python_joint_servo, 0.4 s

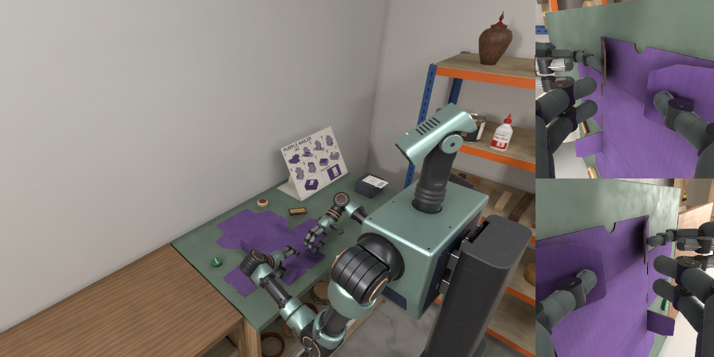R joints 12 3 94 60 -100 -77, 473 -62 63, -2 82 -57, -2 56 83, 50, tips 0 -34 146, 12 33 146, -12 33 146. L joints 9 2 98 58 -98 -75, 470 55 63, 3 -83 -56, -2 56 -83, 50, tips 0 35 146, 12 -32 147, -12 -32 147. Torso joints 754. Base. Camera -194 714 1008, 66 -55 -51, -66 -75 -4
right.servo_j([0.208, 0.053, 1.649, 1.048, -1.750, -1.348])
right.gripper.move(0.050)
right.move_thumb(0.000, -0.034, 0.146)
right.move_index(0.012, 0.033, 0.146)
right.move_middle(-0.012, 0.033, 0.146)
left.servo_j([0.163, 0.034, 1.708, 1.021, -1.708, -1.302])
left.gripper.move(0.050)
left.move_thumb(0.000, 0.035, 0.146)
left.move_index(0.012, -0.032, 0.147)
left.move_middle(-0.012, -0.032, 0.147)
torso.move(0.754)
base.move(0.000, 0.000, 0.000)

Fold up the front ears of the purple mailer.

right.servo_j([0.212, 0.054, 1.654, 1.030, -1.760, -1.345])
right.gripper.move(0.055)
right.move_thumb(0.000, -0.039, 0.147)
left.servo_j([0.164, 0.033, 1.715, 0.997, -1.718, -1.301])
left.gripper.move(0.054)
left.move_thumb(0.000, 0.038, 0.146)
